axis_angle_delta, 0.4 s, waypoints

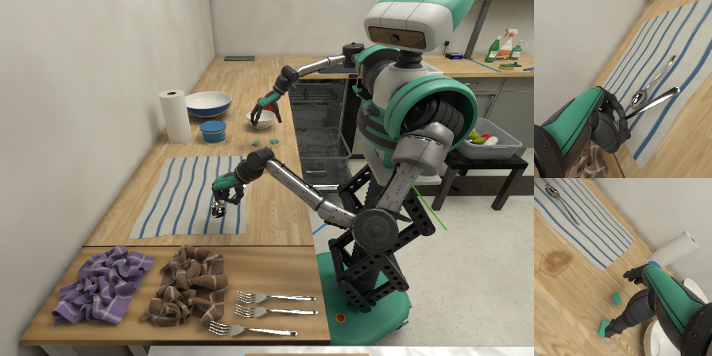R 422 -321 1041, -1 0 -100, 96 27 -1, 96, tips 15 -12 123, 21 106 124, 4 106 125, -13 107 122, -28 104 102. L 540 168 980, 10 7 -99, -93 36 -7, 0, tips 17 -36 106, 20 -51 107, 6 -45 65, -10 -41 58, -21 -41 52. Base. Camera 397 856 1557, 2 -82 -57, -100 -2 -1

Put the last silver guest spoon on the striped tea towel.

right position: 0.0 0.0 0.0
left position: 2.6 -4.8 -1.3; rotation: 0.03 -0.40 0.92 14.4; gripper: 0.0; thumb: 0.0 -0.3 -0.2; index: 0.0 0.3 -0.2; middle: 0.0 0.1 0.1; ring: 0.0 0.0 0.0; little: 0.1 0.1 0.0
base: 0.0 0.0 0.0
